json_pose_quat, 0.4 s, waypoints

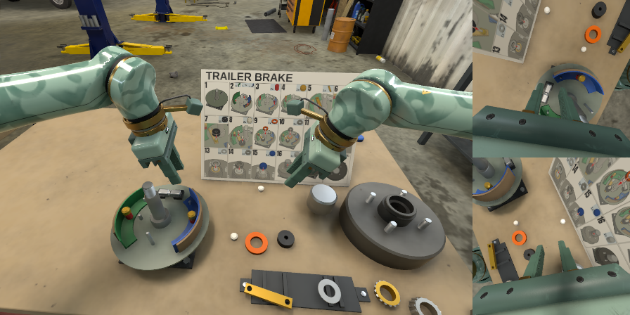R 483 -207 942, 18 35 -92, 88 -47 -1, 29. L 533 40 956, -2 -19 -98, -99 16 -1, 31. Base. Head -12 42. Camera 183 -18 1297, 73 -15 -67, -21 -98 0
{"right": {"position": [0.483, -0.207, 0.942], "rotation": [0.107, -0.840, -0.503, -0.172], "gripper": 0.029}, "left": {"position": [0.533, 0.040, 0.956], "rotation": [0.071, 0.643, -0.759, 0.066], "gripper": 0.031}, "base": [0.000, 0.000, 0.000], "head": [-0.208, 0.735]}

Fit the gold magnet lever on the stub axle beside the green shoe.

{"right": {"position": [0.498, -0.349, 0.936], "rotation": [0.124, -0.857, -0.438, -0.242]}, "left": {"position": [0.408, -0.026, 0.957], "rotation": [0.083, 0.570, -0.815, 0.063]}, "head": [-0.207, 0.735]}
